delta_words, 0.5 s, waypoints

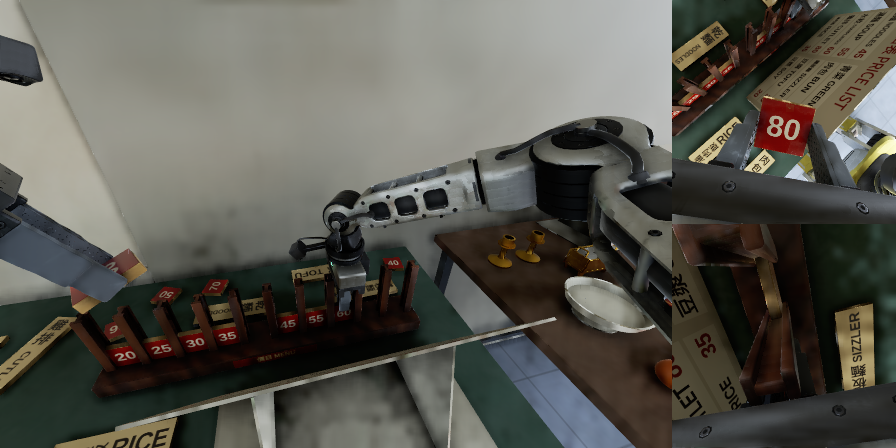R 15 411 375, -1 100 0, -23 0 97, 9. L -201 145 167, 38 89 24, 74 -14 -66, 49. Base. Camera 499, 0 51 86, 100 0 0

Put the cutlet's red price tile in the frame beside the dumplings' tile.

R right 0 open 21 L tipaway 0 close 13
